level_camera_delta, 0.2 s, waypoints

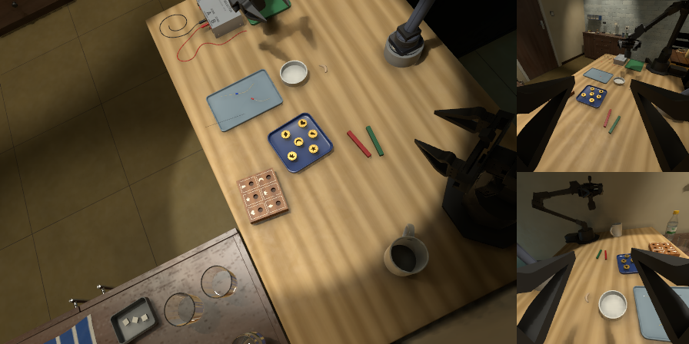R -74 727 692, 55 10 -83, -84 8 -54, 66. L 208 635 297, -78 21 59, 61 1 79, 66. Camera 938, -15 93 34, 99 16 0

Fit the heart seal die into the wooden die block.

L500500500500500500496
